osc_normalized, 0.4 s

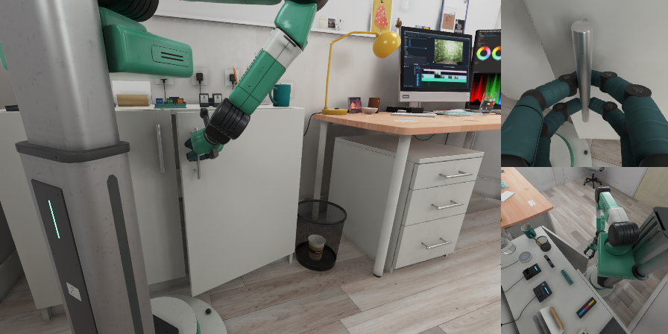R 226 -39 674, 43 76 -49, 87 -49 0, 0, tips 18 -3 146, 18 6 145, -18 11 146, -18 -10 146. Camera -349 -516 852, 86 43 -30, 45 -89 1

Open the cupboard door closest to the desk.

[-0.204, -0.574, -0.002, -0.107, 0.047, 0.016, 1.00, 0.000, 0.000, 0.000, 0.000, 0.000, 0.000, 0.000, 0.000, 0.000, 0.000, 0.000, 0.000]
